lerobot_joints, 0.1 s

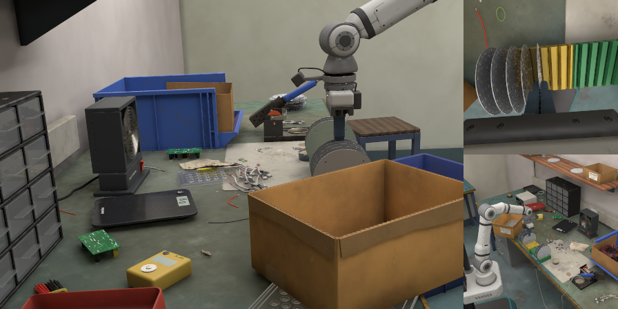R joints -29 12 105 -1 63 12, 470 223 888, 0 -1 -100, 29 -96 1, 1. Torso joints 296. Camera 250 1390 1201, 36 -89 -27, -93 -36 -5
{"j1.pos": -28.9, "j2.pos": 12.2, "j3.pos": 105.3, "j4.pos": -0.9, "j5.pos": 62.6, "j6.pos": 12.2, "grip.pos": 1, "t1.pos": 295.5}

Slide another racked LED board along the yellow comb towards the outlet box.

{"j1.pos": -28.9, "j2.pos": 12.2, "j3.pos": 105.3, "j4.pos": -0.9, "j5.pos": 62.6, "j6.pos": 12.2, "grip.pos": 0, "t1.pos": 295.5}
